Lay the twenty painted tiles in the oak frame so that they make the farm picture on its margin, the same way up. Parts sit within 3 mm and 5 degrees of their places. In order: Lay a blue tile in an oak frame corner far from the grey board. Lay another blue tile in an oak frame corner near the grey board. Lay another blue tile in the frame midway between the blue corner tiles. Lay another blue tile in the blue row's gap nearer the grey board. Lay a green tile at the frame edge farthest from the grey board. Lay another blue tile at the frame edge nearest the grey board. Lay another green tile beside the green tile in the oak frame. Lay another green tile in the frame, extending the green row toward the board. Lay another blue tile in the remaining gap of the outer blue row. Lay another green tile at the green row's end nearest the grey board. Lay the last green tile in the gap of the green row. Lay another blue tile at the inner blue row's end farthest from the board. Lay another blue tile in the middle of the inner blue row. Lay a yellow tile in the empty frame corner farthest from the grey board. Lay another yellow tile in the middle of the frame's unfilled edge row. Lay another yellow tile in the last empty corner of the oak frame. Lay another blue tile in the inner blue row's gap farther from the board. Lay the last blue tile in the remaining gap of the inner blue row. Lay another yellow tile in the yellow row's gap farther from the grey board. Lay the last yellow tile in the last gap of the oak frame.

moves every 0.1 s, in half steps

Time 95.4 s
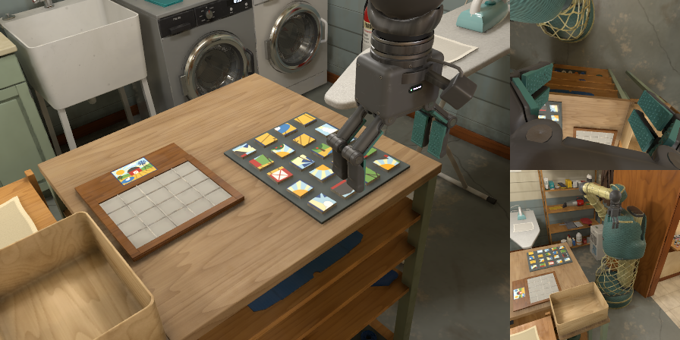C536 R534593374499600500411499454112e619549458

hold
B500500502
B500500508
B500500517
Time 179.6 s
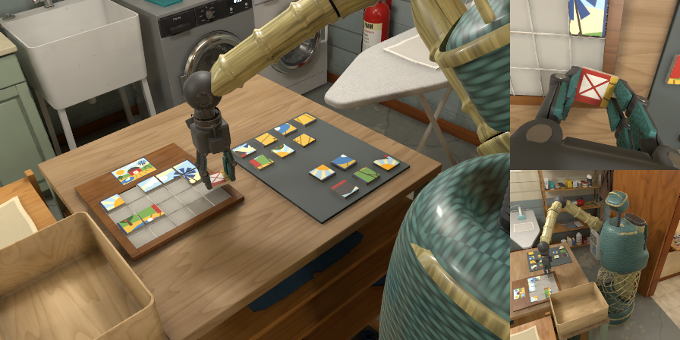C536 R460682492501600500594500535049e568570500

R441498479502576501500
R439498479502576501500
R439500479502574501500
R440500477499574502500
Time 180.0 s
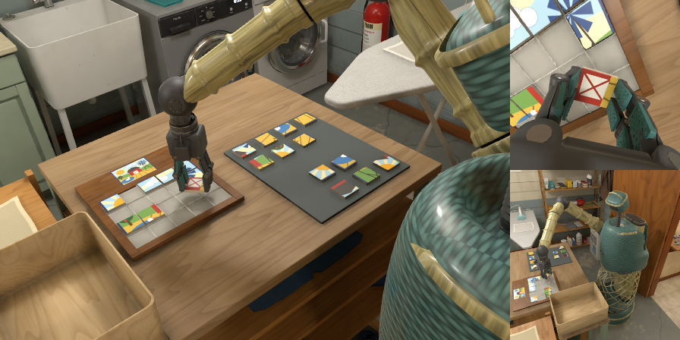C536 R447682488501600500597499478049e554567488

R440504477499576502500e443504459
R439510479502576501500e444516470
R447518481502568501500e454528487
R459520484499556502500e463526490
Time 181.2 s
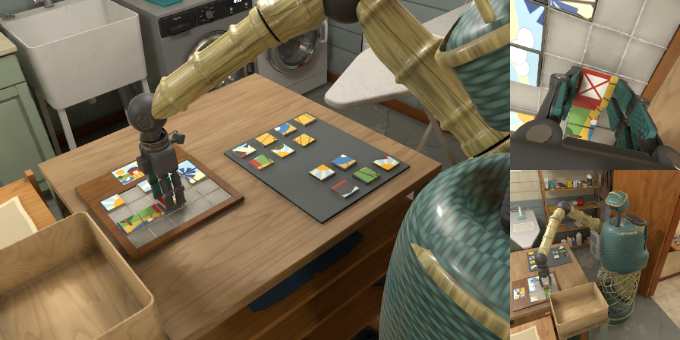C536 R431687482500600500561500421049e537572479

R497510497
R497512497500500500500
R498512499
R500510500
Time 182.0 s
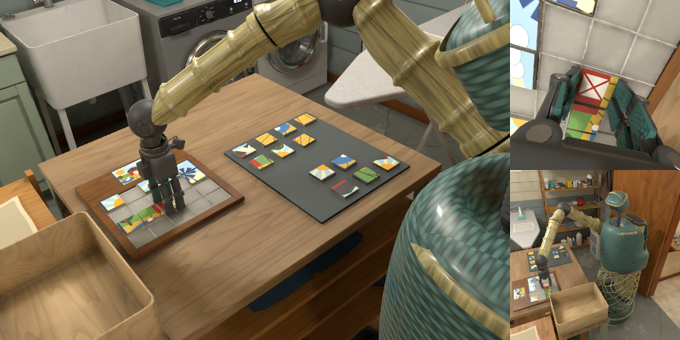C536 R431691482500600500561500421049e535574479

R501500498500500500512
hold
hold
hold
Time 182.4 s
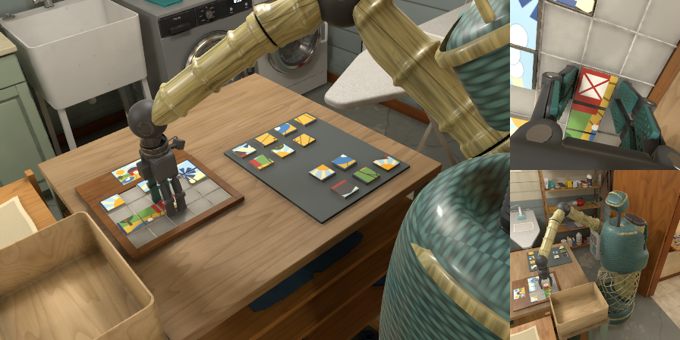C536 R431691482500600500561500421062e535574479

R504490501
R512476503
R528468506
R547468511
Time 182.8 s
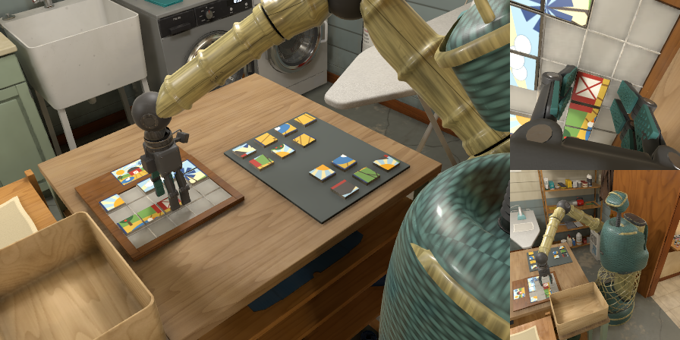C536 R435686483500600500561500421062e539571479

R568476517
R590484521
R601490524
R603494525
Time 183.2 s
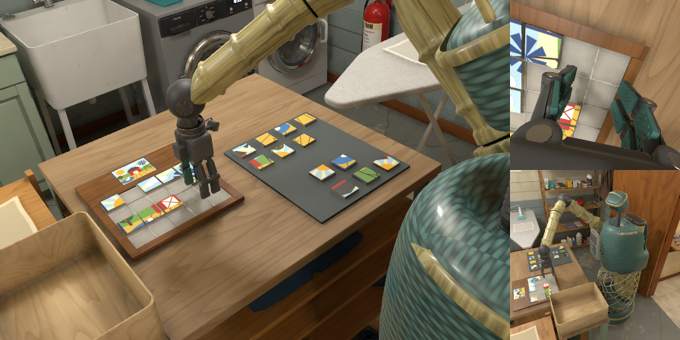C536 R455683488500600500561500421062e554562484

R603500525
R603500525
R603498525
R606498523
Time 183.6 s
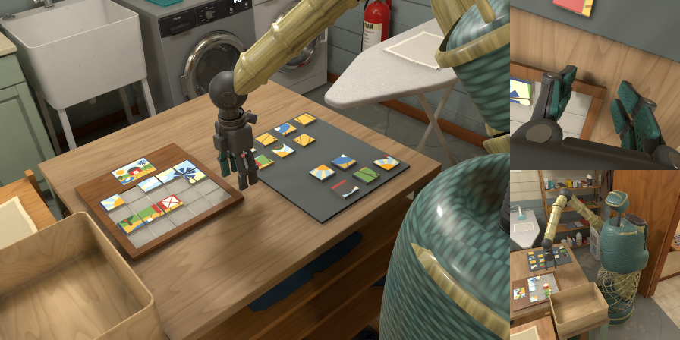C536 R478683493499600500561500421062e573555488

R605500525
R603500525
R603498525
R603498525501502498500
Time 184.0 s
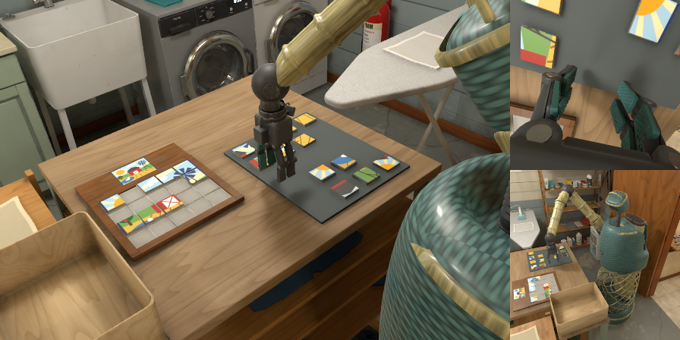C536 R501683498499600500561500421062e593551491

R603504525
R603512525
R594518522
R574520519
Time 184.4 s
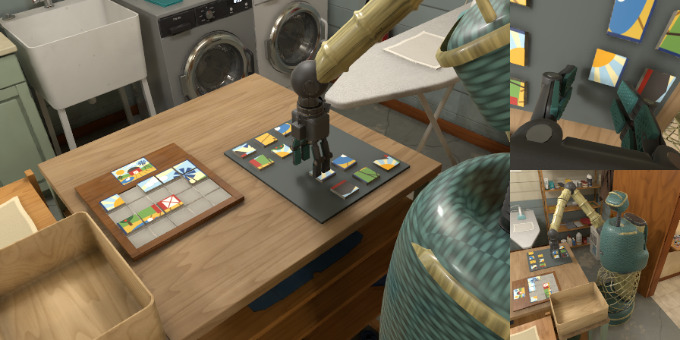C536 R522686503499600500560500420062e612550492

R549518512
R525512507
R510506503
hold
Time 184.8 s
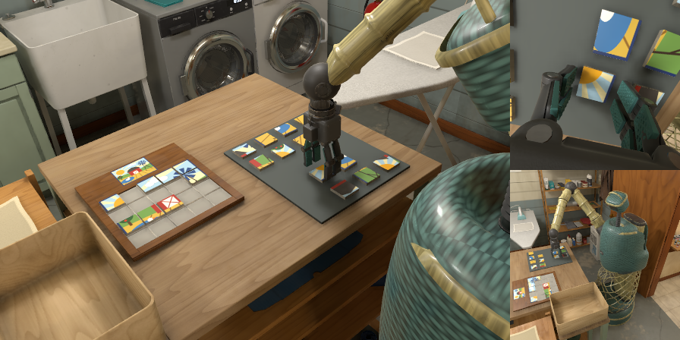C536 R528688505500600500560500420062e617551493

R500500500500500500500
hold
hold
R498508499
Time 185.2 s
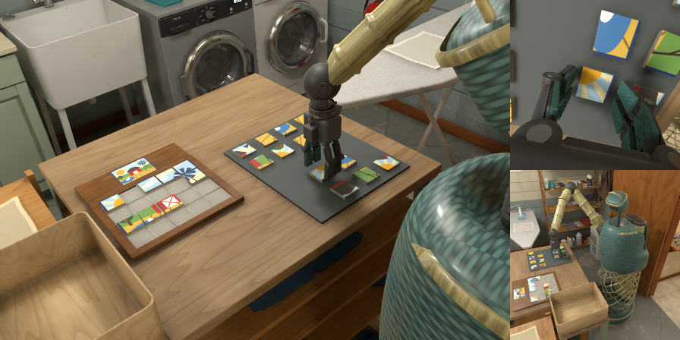C536 R528688505500600500560500420062e617551493

R499518498
R498518499
R500512500
R501506498
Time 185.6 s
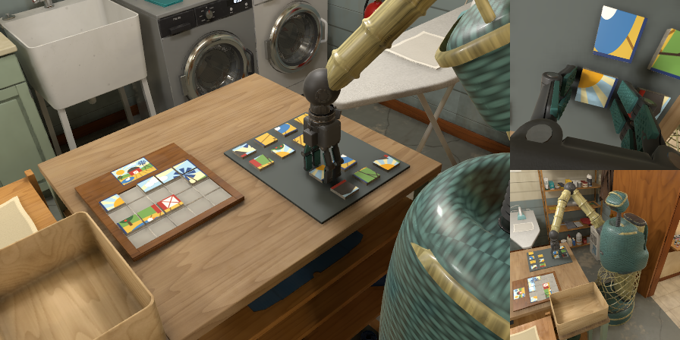C536 R528692505500600500560500420062e615552494

R501502498500500500485
hold
hold
hold
R498496499
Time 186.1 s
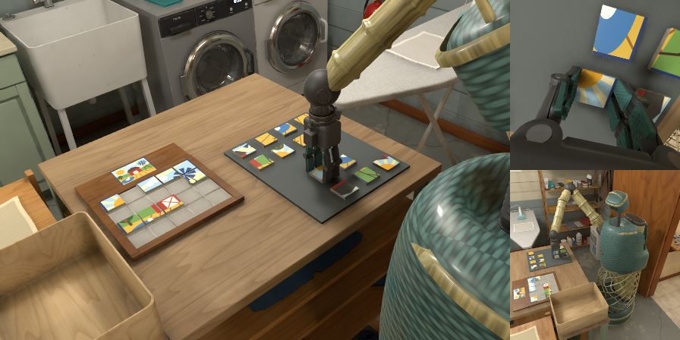C536 R528692505500600500560500420049e615552494

R492480500500494500496
R482462497500484500500
R464458496500468500500
R441464494500452500500
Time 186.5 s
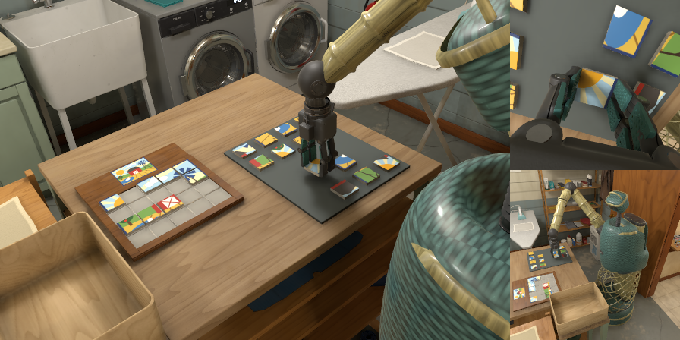C536 R523685504500600500571500429049e616552495

R416476495500438500500
R400486493500428500500
R394494491500424500500
R393498491499422502500
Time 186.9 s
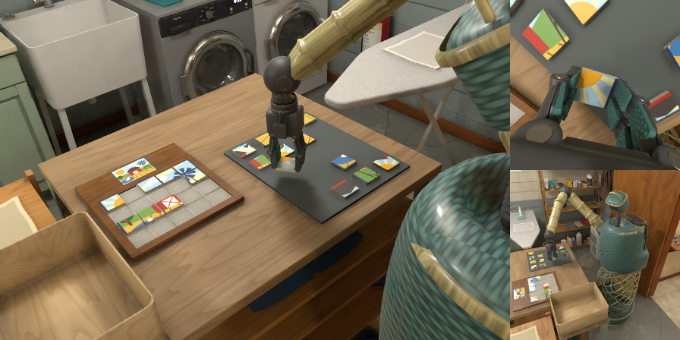C536 R503681503501600500597499474049e604560502

R391502490499422502500
R393502491499424502500
R391500490499424502500
R393500491499424502500
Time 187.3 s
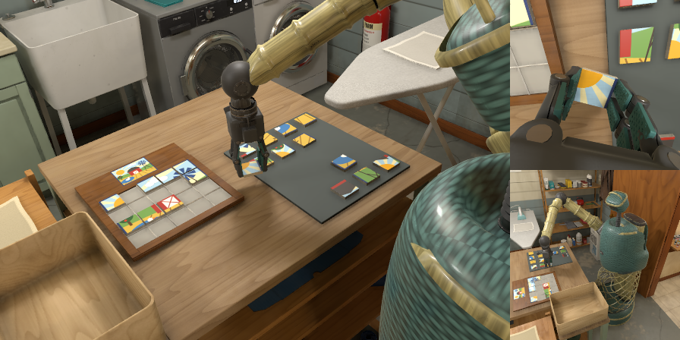C536 R479681501501600500595500533049e587571508

R393500491499422502500
R392502493499422502500
R392502493501422502500
R393500491501422502500
